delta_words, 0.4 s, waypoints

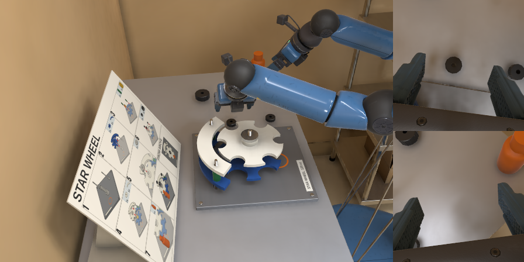R 192 645 1053, -55 77 33, 50 0 86, 94. L 62 666 895, -3 81 59, 100 0 6, 80. Base. Camera 1611, -4 65 76, 100 7 0

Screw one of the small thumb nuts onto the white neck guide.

R right 0 tipaway 0 L left 1 down 15 away 6 tipnear 10 close 9 B500500500
